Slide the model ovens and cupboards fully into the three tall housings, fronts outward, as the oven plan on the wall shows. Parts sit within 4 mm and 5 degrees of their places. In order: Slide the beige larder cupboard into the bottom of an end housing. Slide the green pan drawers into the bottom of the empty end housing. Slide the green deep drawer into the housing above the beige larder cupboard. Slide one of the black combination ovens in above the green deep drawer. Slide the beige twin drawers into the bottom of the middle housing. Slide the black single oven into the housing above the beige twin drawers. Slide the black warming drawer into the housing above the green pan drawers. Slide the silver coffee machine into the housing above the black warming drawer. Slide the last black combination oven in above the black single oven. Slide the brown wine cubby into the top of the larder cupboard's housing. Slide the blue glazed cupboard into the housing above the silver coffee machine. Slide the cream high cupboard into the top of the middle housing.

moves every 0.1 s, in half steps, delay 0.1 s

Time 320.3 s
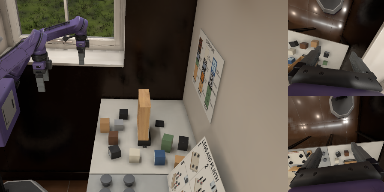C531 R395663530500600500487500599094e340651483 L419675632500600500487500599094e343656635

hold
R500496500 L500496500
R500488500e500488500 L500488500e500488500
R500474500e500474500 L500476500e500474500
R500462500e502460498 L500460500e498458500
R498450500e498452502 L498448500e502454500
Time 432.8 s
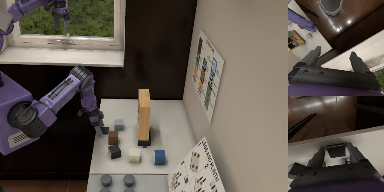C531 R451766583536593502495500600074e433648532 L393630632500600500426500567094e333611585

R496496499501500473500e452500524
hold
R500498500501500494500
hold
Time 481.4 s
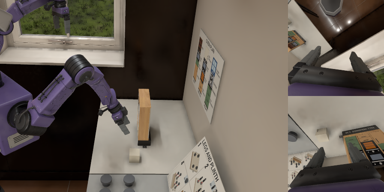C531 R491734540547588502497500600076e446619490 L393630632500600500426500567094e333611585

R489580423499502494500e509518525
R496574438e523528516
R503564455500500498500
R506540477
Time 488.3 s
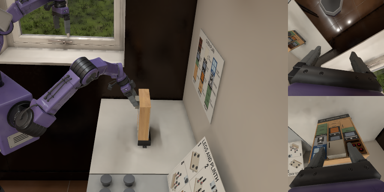C531 R502709579551586502495500600072e447628505 L393630632500600500426500567094e333611585

R458512496
R461514497
R475512499
hold
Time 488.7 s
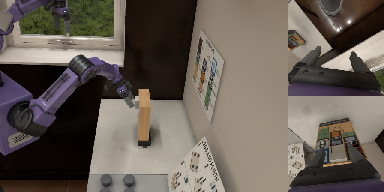C531 R496711578551586502495500600072e444626506 L393630632500600500426500567094e333611585

hold
hold
R500502500500498502460
R498500500500498500460
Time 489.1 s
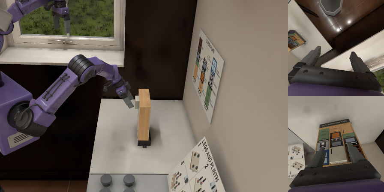C531 R496712578550586502495500600058e444626506 L393630632500600500426500567094e333611585

R498500500500500500472
hold
R508500500
R518500501
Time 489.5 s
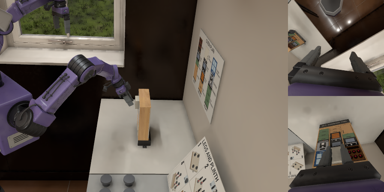C531 R496712578551586502495500600030e444627506 L393630632500600500426500567094e333611585

R528500499
R533500500
R531500500
R525500501
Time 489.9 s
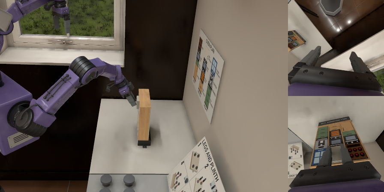C531 R501712578550586502495500600030e446629506 L393630632500600500426500567094e333611585

R516498501e511510496
R508498500
hold
hold
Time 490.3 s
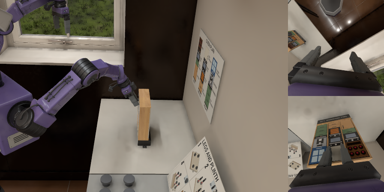C531 R503712579550586502495500600030e448630506 L393630632500600500426500567094e333611585

hold
hold
R471494499
R440482497500500500540
R409460495500500500540
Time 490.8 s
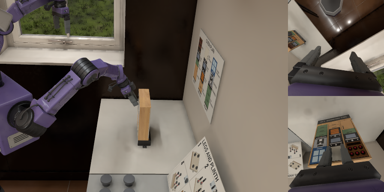C531 R499711579550586502495500600044e446627505 L394630632500600500426500567094e333611585

R401440495500500500540
R409438495500500500524e459452477
R430450495
R461474497
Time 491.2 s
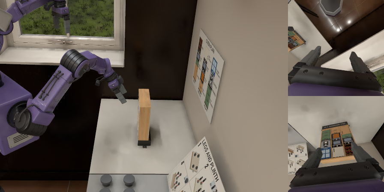C531 R482701578551586503495500600094e438618502 L393630632500600500426500567094e333611585

R485490499
hold
hold
hold
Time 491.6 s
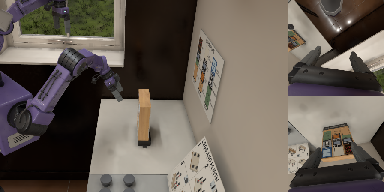C531 R481700577550586502495500600094e437617501 L393630632500600500426500567094e333611585

hold
hold
hold
hold
hold
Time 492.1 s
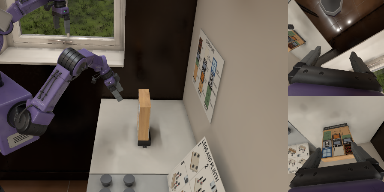C531 R481699577550586502495500600094e437617501 L393630632500600500426500567094e333611585

hold
hold
hold
hold
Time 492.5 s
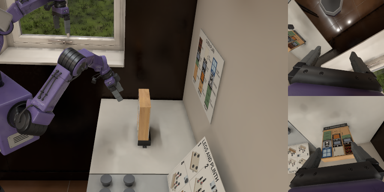C531 R481699577550586502495500600094e437617501 L393630632500600500426500567094e333611585

hold
hold
hold
hold
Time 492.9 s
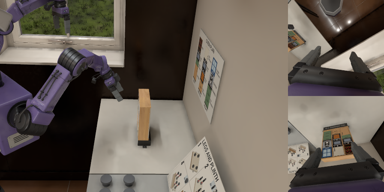C531 R481699577550586502495500600094e437617501 L393630632500600500426500567094e333611585

done
